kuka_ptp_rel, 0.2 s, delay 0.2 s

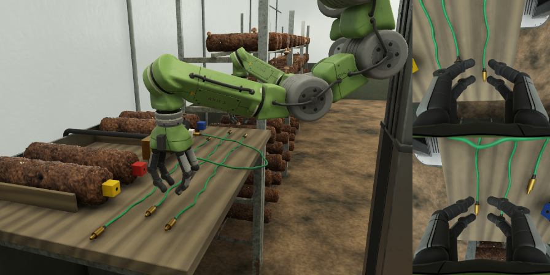R joints 22 -14 50 78 117 154 89, 433 -329 85, -1 4 -100, 100 8 0, 22, tips 19 -19 146, 18 19 146, -18 19 147, -18 -19 147. L joints 24 -23 70 60 130 139 100, 434 342 84, 0 -5 -100, -100 7 0, 23, tips 19 19 146, 18 -19 147, -18 -19 147, -18 19 147. Torso joints 787. Base. Camera 126 979 400, 32 -91 -28, -94 -33 -3

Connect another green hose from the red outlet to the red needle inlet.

R: PTP_REL {A1 0.50, A2 0.56, A3 -2.95, A4 1.56, A5 1.92, A6 -2.68, A7 2.27}
R: GRIP(21.9)
L: PTP_REL {A1 1.00, A2 0.85, A3 -2.17, A4 0.12, A5 1.46, A6 -2.06, A7 0.73}
L: GRIP(22.6)
